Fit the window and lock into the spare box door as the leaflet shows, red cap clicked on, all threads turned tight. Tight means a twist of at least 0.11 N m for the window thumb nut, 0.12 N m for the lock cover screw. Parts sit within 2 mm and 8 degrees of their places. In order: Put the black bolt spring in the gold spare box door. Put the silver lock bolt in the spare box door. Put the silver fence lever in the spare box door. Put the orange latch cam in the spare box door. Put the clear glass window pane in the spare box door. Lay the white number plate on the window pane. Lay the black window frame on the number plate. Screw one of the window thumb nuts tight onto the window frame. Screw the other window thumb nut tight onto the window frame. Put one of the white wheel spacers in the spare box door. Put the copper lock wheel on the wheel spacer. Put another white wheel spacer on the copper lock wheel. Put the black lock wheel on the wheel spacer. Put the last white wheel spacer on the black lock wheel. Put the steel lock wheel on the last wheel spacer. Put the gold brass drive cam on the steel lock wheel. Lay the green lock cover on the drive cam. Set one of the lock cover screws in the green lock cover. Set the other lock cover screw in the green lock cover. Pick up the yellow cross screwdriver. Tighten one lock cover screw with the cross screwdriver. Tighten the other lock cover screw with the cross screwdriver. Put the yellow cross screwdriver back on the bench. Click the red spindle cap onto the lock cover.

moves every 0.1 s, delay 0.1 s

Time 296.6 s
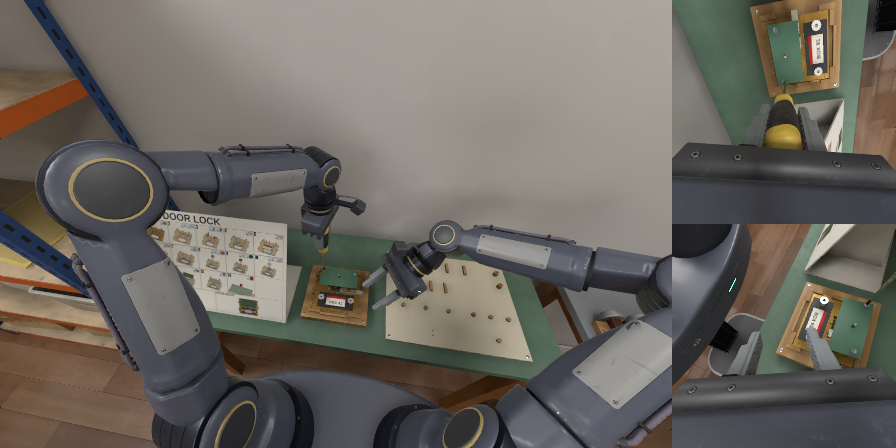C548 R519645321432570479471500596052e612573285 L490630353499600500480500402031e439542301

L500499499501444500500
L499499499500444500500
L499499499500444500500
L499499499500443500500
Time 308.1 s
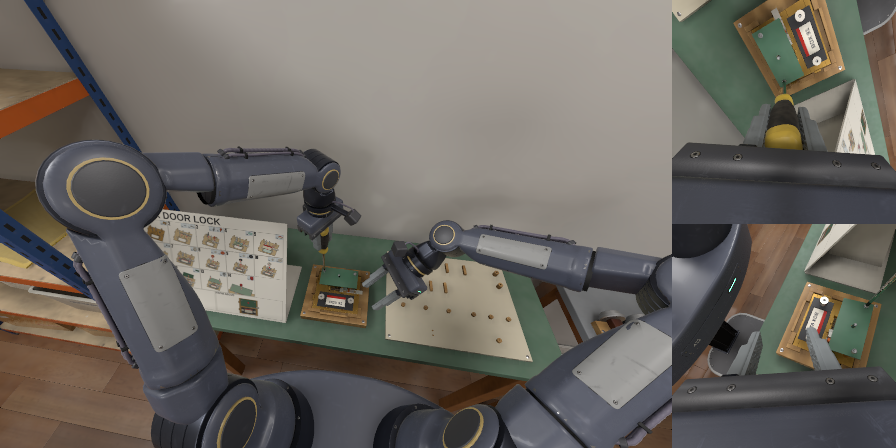C548 R519645321432570479471500596052e612573285 L490632353500600501421501438031e435545304

L500501498500552500500
L499501499500533499500
L500501499500515499500
L500501499
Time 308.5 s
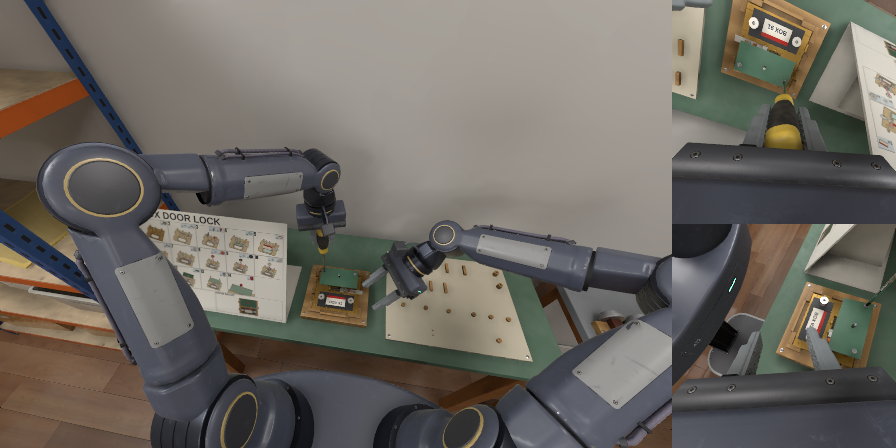C548 R519645321432570479471500596052e612573285 L490632353500600501400500491031e433546306

hold
hold
L500498499
L500496499500496500500
L500495499500477500500
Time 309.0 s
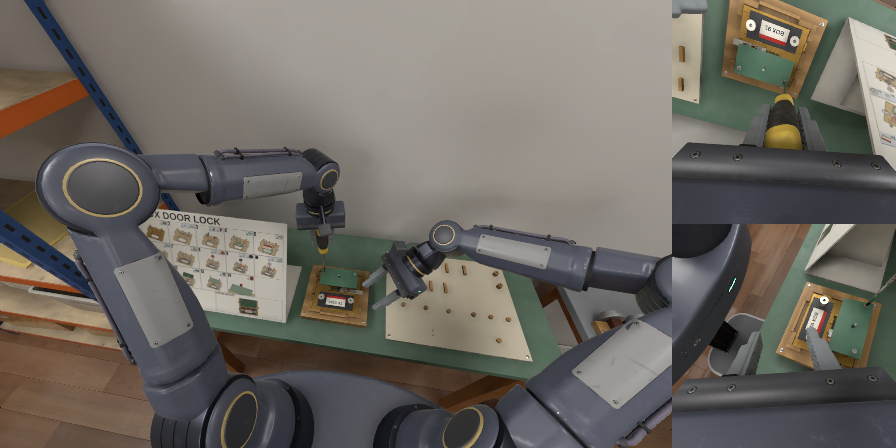C548 R519645321432570479471500596052e612573285 L490631353500600501400500492031e433546305

L500497499500457500500
L500498499500446500500
L499499499500445500500
L499499499500444500500
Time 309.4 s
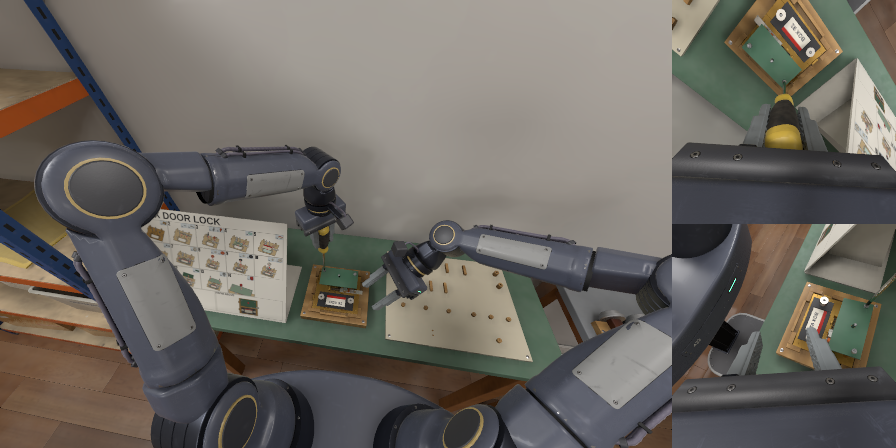C548 R519645321432570479471500596052e612573285 L490631353500600501427500431031e436544303

L499499499500443500500
L500499499500444500500
L500499499500443500500
L499499499500443500500
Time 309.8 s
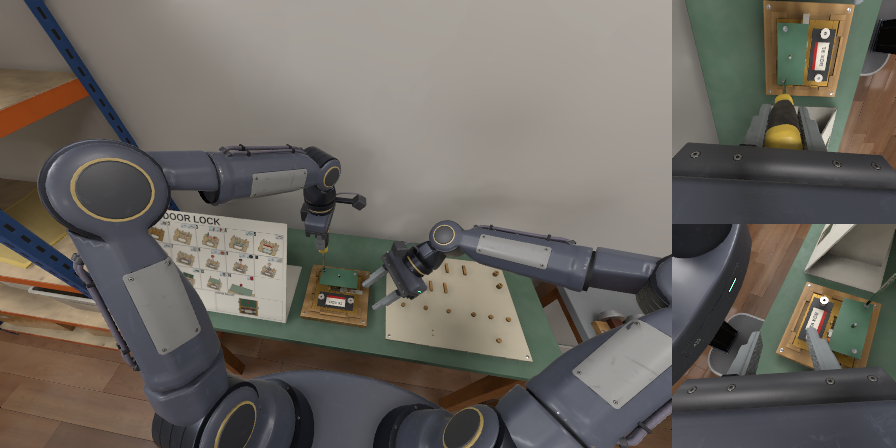C548 R519645321432570479471500596052e612573285 L490631353500600500499500400031e439542301

L499499499500443500500
L499499498500444500500
L500499498500443500500
L500499499500443500500
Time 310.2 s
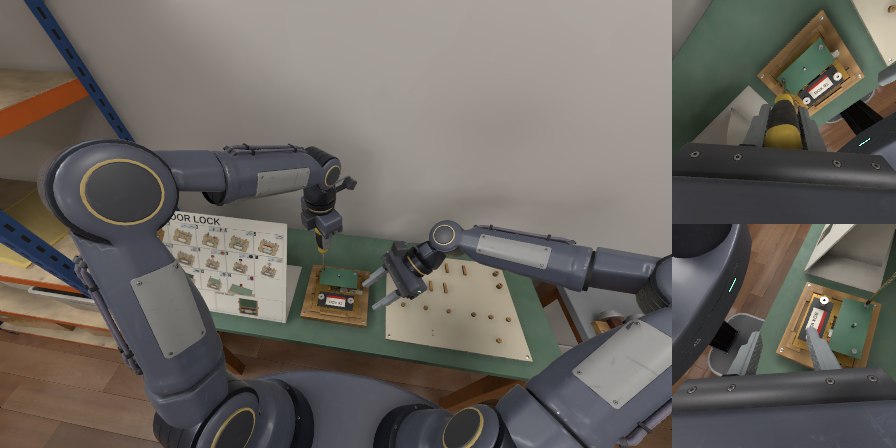C548 R519645321432570479471500596052e612573285 L490631353499600500571500430031e443540299

L499499499500444501500
L499499499500444500500
L499499499500444500500
L499499499500444500500
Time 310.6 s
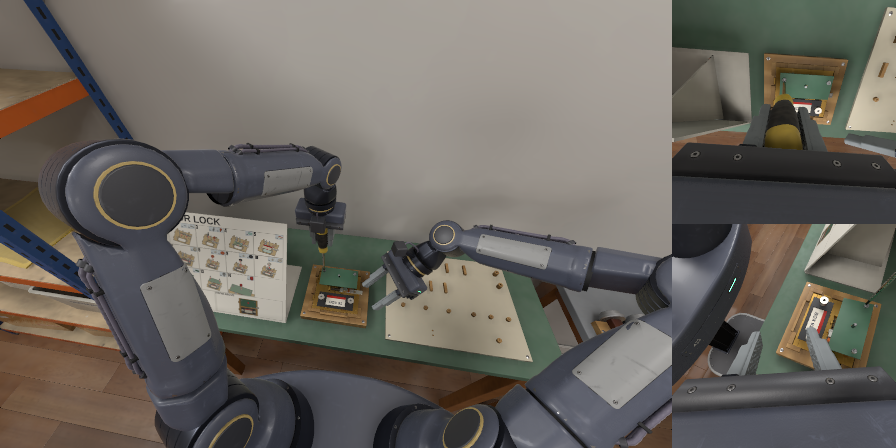C548 R519645321432570479471500596052e612573285 L490631353499600499600501502031e447539297

L500500499500444500500
L500500499501444500500
L500499499500444500500
L500499498500443500500
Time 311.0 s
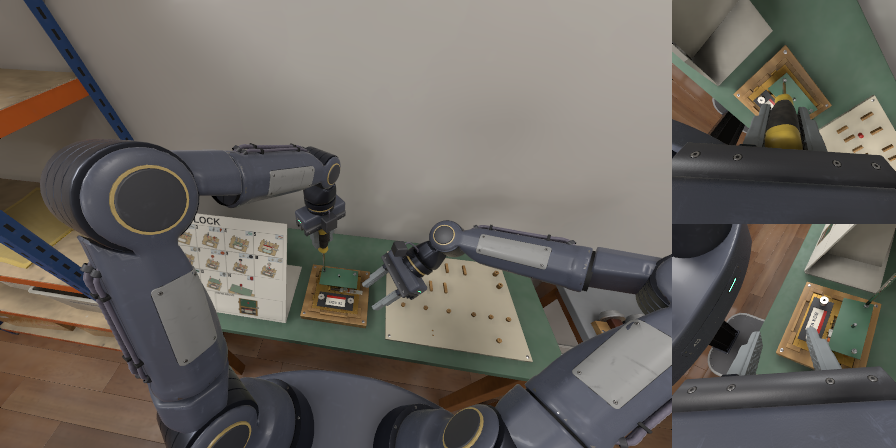C548 R519645321432570479471500596052e612573285 L490631353500600499568501573031e451538294

L499499499500444500500
L499499499500445500500
L499499499500447500500
L500499499500465500500
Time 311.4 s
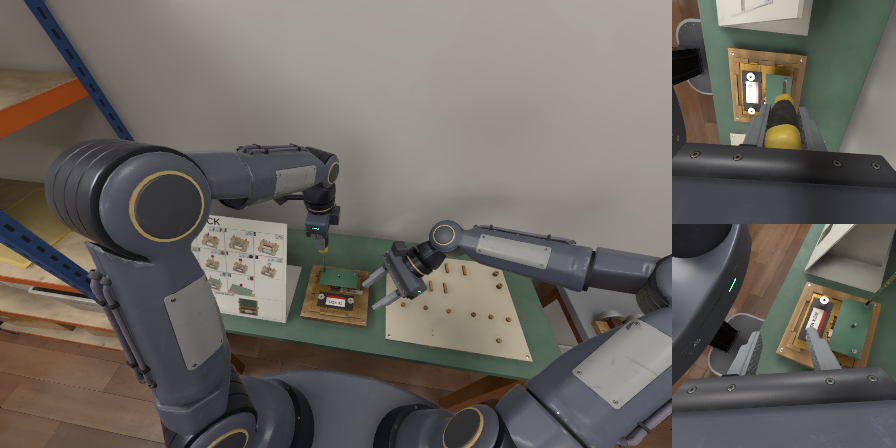C548 R519645321432570479471500596052e612573285 L490631353501600499497501600031e455537292

hold
hold
hold
L499500499
L499501499
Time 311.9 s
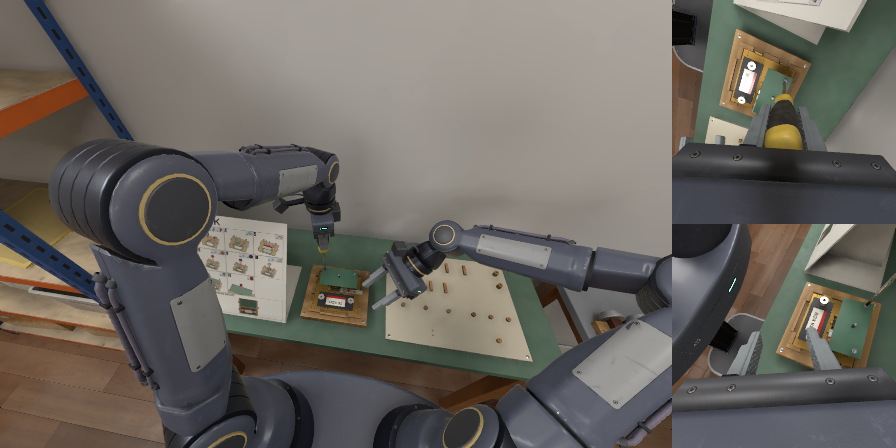C548 R519645321432570479471500596052e612573285 L490631353501600499485501599031e456537292

L499503499
L499503499500501500500
L499504499500507500500
L499504499500517500500
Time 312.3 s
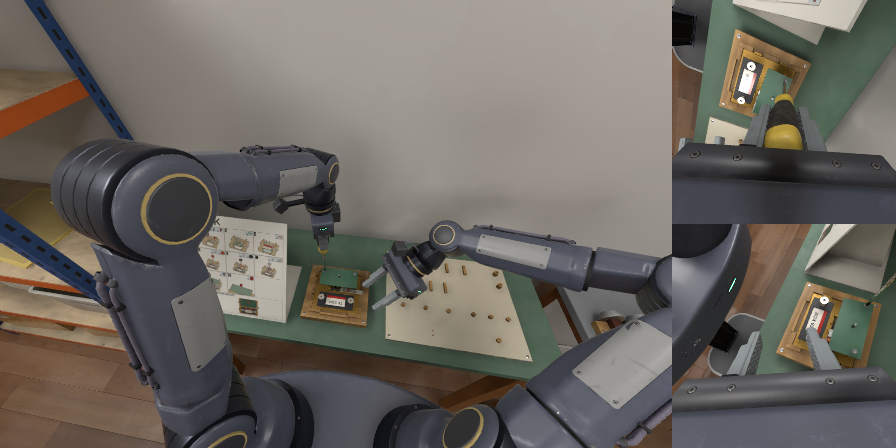C548 R519645321432570479471500596052e612573285 L490631353501600499486501599031e456537292

L499504499500533500500
L499504499500546500500
L499504499500554500500
L499504499500556500500
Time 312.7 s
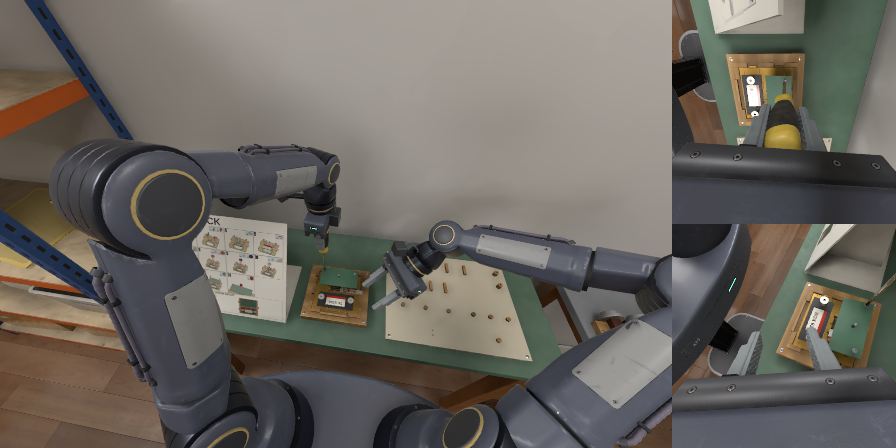C547 R519645322432570479471500596052e612573285 L490631353500600499535501594031e454537294

L499505498500556500500
L499505498500556500500
L498505498500556500500
L498505499499556500500
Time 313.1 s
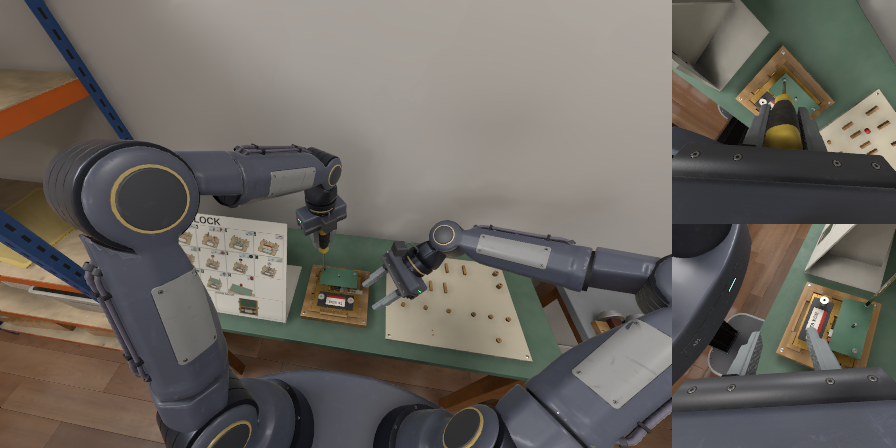C547 R519645322432570479471500596052e612573285 L490631353499600500594501533031e449538296

L499505499499556500500
L499504499500556500500
L499502497499555499500
L499503498499556499500
